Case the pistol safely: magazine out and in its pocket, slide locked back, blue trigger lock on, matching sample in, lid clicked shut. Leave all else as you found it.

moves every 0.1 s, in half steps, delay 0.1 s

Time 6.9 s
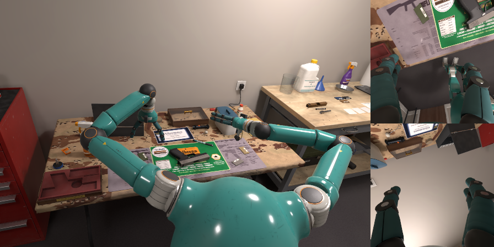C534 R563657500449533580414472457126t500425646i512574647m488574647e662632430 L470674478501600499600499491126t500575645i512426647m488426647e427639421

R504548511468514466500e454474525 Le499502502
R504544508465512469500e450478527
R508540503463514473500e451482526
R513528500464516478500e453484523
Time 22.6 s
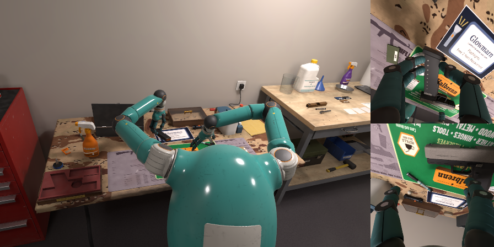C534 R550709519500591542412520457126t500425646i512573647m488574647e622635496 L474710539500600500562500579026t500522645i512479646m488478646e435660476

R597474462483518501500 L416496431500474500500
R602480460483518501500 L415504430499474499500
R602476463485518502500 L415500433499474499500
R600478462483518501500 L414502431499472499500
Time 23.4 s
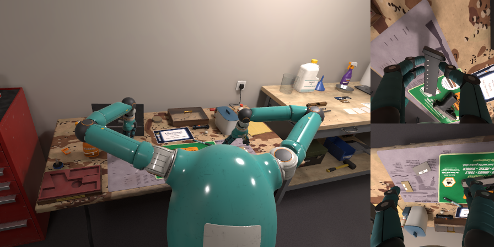C534 R594698502504598519403508478126t500425645i512574646m488574647e662627472 L437709509500600500525500597026t500522645i512479646m488478646e412642438

R602478463483518504500e573498406 L415500430499474499500
R599478463485518505500e564498401 L415500430499474499500
R599476463485518505500 L414500431500474500500
R602476463485518505500 L415500433500474500500
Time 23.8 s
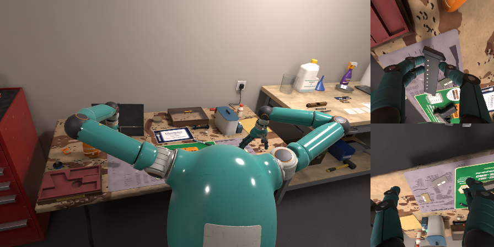C534 R613694495502600508401503489126t500425645i512574646m488574647e674627455 L420709496500600500508500600026t500522645i512479646m488478646e413629426

R595480465486516503500 L416500431500472500500
R557488479490510502500 L416498431500472500500
L414500431500474500500
R500500500 L414502431497474500500
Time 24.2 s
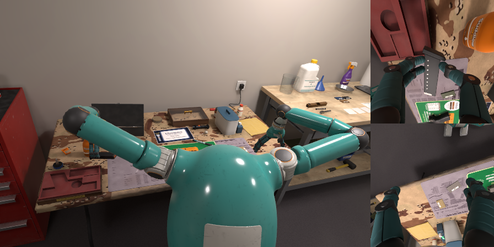C534 R629690489499600500400499499126t500425645i512574646m488574647e682628436 L399709479500600501484499599026t500522645i512479646m488478646e419615415

L418504433497474500500e505492480
L435524446500480500500
L456542465500486500500
L478534483
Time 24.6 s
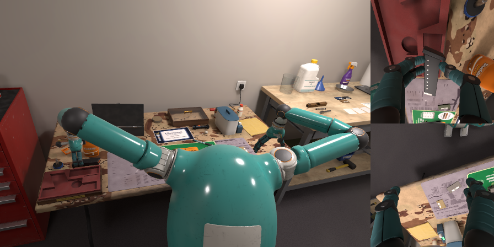C534 R629690489500600500400500499126t500425645i512574646m488574647e682629437 L385714467500600500469500595026t500522645i512479646m488478646e418615414

hold
hold
hold
L500500500
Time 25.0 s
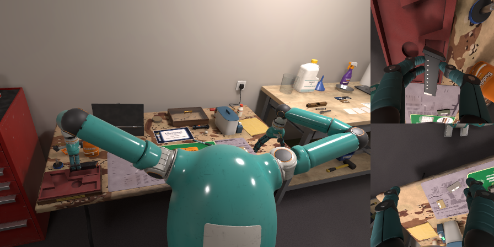C534 R629690489500600500400500499126t500425645i512574646m488574647e682628437 L384716467500600500468500595026t500522645i512479646m488478646e418616414

L500504500
L496518502500498500500
L493534502500496500500
L494538503
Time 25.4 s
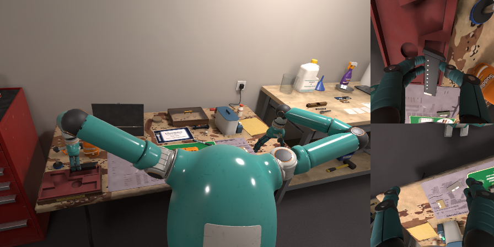C534 R629690489500600500400500499126t500425645i512574646m488574647e682628437 L383718467500600500467500595026t500522645i512479646m488478646e417617415

L499532501
L500524500
L500518500
L500510500
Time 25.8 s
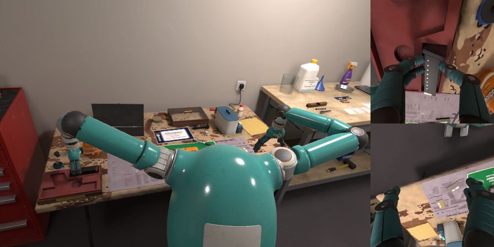C534 R629690489500600500400500499126t500425645i512574646m488574647e682628437 L383725467500600500467500594026t500522645i512479646m488478646e415621417

hold
hold
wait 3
L499498499
hold
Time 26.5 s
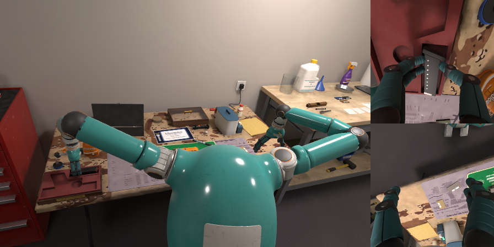C534 R629690489500600500400500499126t500425645i512574646m488574647e682628437 L383726467500600500467500594026t500522645i512479646m488478646e415621417

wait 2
Lt500490497i500508498m500509498
Lt500499500i500501500m500501500
Lt500501500i500499500m500499500
Lt500502500i500497500m500497500
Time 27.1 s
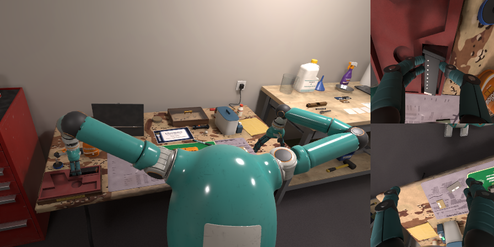C534 R629690489500600500400500499126t500425645i512574646m488574647e682628437 L383726467500600500467500594028t500523645i512478646m488477647e415621417

Lt500503500i500496500m500496500
Lt500507500i500493500m500494500
hold
L500502500m500496500
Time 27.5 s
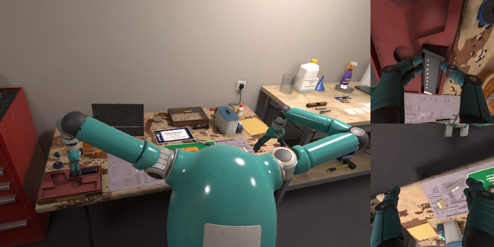C534 R629690489500600500400500499126t500425645i512574646m488574647e682628437 L383726467500600500467500594039t500528645i512472646m488472647e415621417

Lt500502500
hold
hold
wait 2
L501496499
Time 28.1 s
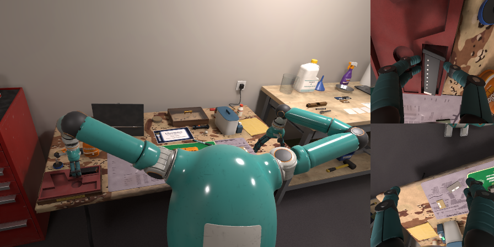C534 R629690489500600500400500499126t500425645i512574646m488574647e682628437 L383726467500600500467500594044t500531645i512470646m488470647e415621418

L501486499
L500472500
L500454500
L500436500
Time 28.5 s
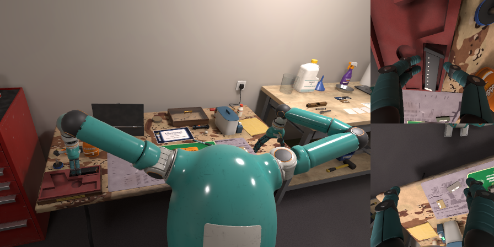C534 R629690489500600500400500499126t500425645i512574646m488574647e682628437 L383720467500600500467500594044t500531645i512470646m488470647e417618416

L500442500
L500472500
hold
hold
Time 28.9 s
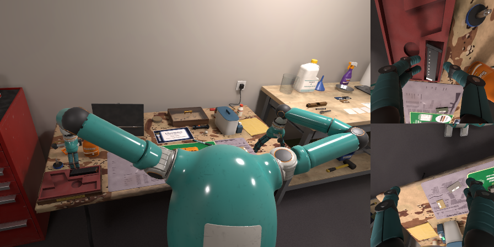C534 R629690489500600500400500499126t500425645i512574646m488574647e682628437 L383712467500600500467500594044t500531645i512470646m488470647e419615414

hold
Lt500503501i500498501m500498501
Lt500513504i500487504m500487503
Lt500528504i500474504m500475503
Lt500533501i500463500m500463500
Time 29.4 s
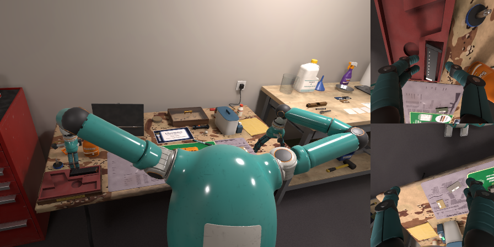C534 R629690489500600500400500499126t500425645i512574646m488574647e682628437 L383712467500600500467500594070t500544649i512457650m488458650e419615414

Lt500528497i500473497m500472497
Lt500517496i500481496m500481496
Lt500511496
Lt500507498m500495499
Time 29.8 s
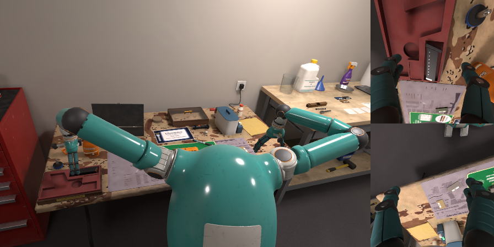C534 R629690489500600500400500499126t500425645i512574646m488574647e682628437 L383712467500600500467500594126t500572646i512428647m488428647e419615414

Lt500503499
hold
R479506508500500503500t500509500i500491500m500492500 L524500506500498500500t500489501i500508500m500509500
R440516518499502507500t500512500i500488500m500488500 L569500517500496500500t500487500i500512500m500512500e508486491
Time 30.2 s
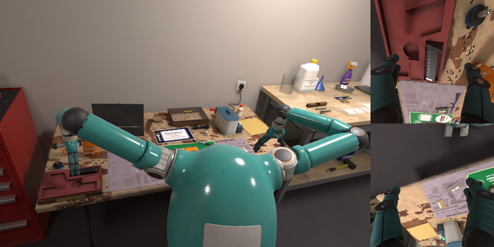C534 R628690489500600500400500499126t500425645i512574647m488573647e682628437 L383712467500600500467500594126t500575645i512427647m488426647e419615414

R415524525498502511500t500511500i500488500m500489500 L599500526501494501500t500488500m500511500
R408526526498502511500t500509500i500489500m500490500 L607500528500492500500t500492499i500510499m500510499
R406526528498502511500t500507500i500489500m500489500 L606500527500492500500t500494500i500510500m500511500
R405526527499502513500t500506500i500489500m500489500e457500577 L606500530501492499500t500495500i500511500m500511500
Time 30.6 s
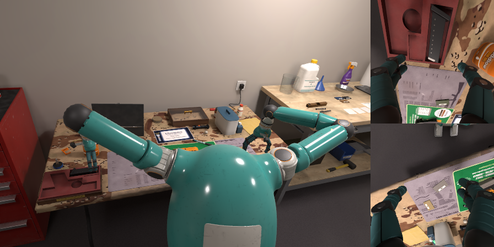C534 R607696495491600497400491501099t500441646i512556647m488557647e675629456 L407712473499600500461500592099t500559646i512443647m488444647e422610413

R406524525498502514500t500506500i500489500m500490500 L606500532501492499500t500494500i500511500m500511500
R406524525498504514500t500506500i500488500m500489500 L606502535501492499500t500493499i500511498m500510498
R408526527499504513500t500507500i500490500m500489500 L602502537499494499500t500492500i500504500m500504500e480534528
R408526526499502513500t500508500i500495500m500496500 L602500540499492499500t500492500i500504499m500504499e472548531
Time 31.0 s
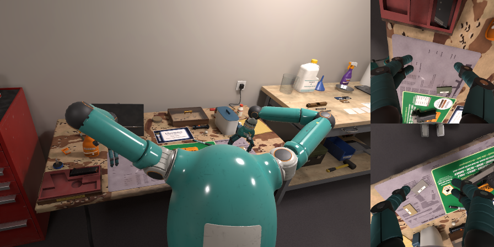C534 R586702501482598496402482503078t500448646i512543647m488544647e664631472 L430712480499600500457500590079t500551645i512455646m488455646e420613418

R408526527499502513500t500509500i500497500m500496500 L604500541501492499500t500499500i500503499m500503499e468568541
R408524527499502513500t500509500i500498500m500497500 L604502538501492499500t500496501i500509499m500509499
R406524525499502513500t500499500i500497500e438520552 L604500538501492499500t500497500i500501500m500500499
R408526526499502513500t500507499i500491499m500491499 L604500538501492499500t500497499i500499500m500499500
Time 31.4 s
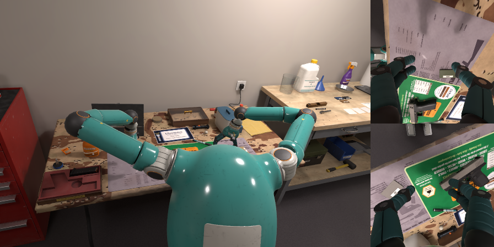C534 R566707506473596495404473505066t500457646i512539647m488540647e650635484 L453712489500600500452500587069t500546646i512460645m488460645e412633429

R411528526499502513500t500501500i500499500m500499500 L605500537500492500500t500493500i500503500m500503500
R415530525499502513500t500511498i500494499m500493499 L605500537500492500500t500499499i500498500m500498501e523614602
R438526517499502510500t500501500i500504500m500503500 L606502532500494500500t500500499m500498500
R472512507m500503500 L607502525500494500500
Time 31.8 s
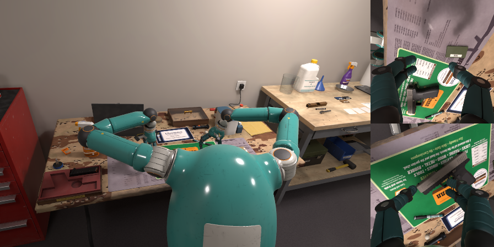C534 R549713511466594494406466506055t500462645i512535646m488535646e640640491 L473712496500600500447500585066t500543645i512460645m488459646e414655445

L608504515500492500500
R501498501 L609498508501492499500e566528588
L611500504501494499500e571508585
L611500504501494499500e577494579
